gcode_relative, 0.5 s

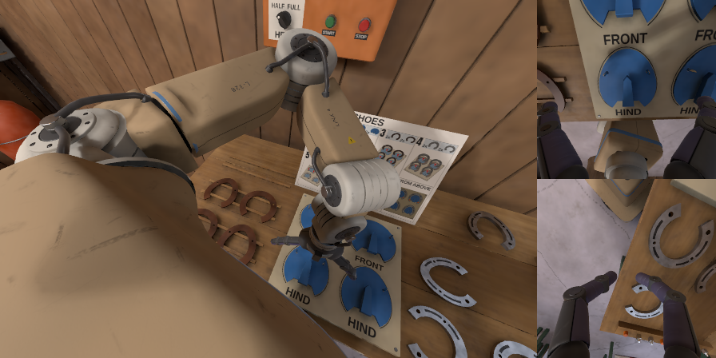R 310 -314 97, 0 0 -100, 73 68 0, 27, tips 0 -22 146, 0 21 146. L 247 102 89, -1 1 -100, 43 -90 -1, 126, tips 0 101 128, 0 -102 129. Base. Head 49 51. Camera 69 56 599, 41 48 -78, 76 -65 0

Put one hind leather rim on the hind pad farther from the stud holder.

T2 G91 G1 X2.4 Y22.2 Z-1.1 A0.1 B0.1 C9.8 S126.1
T2 M100 (thumb) 0.0 -10.6 9.3
T2 M100 (index) 0.0 13.4 8.3
